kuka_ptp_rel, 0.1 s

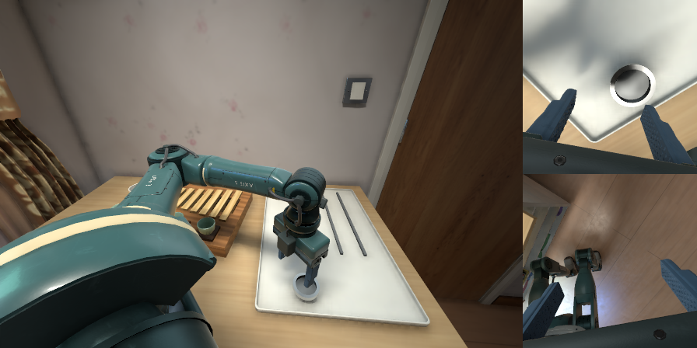R joints -4 122 30 109 -52 100 -148, 336 -344 1115, 0 0 -100, 0 -100 0, 110. L joints 80 66 -80 132 -93 93 61, 334 240 875, 0 1 -100, -9 -100 -1, 74. Torso joints 315. Base. Head 50 29. Camera 89 69 1270, 57 67 -48, 76 -65 0

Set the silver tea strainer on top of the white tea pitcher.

R: PTP_REL {A1 -0.03, A2 -0.03, A3 -0.03, A4 -0.04, A5 -0.04, A6 0.00, A7 -0.05}
L: PTP_REL {A1 -0.43, A2 -2.27, A3 -0.34, A4 -0.78, A5 -0.81, A6 -0.04, A7 1.44}
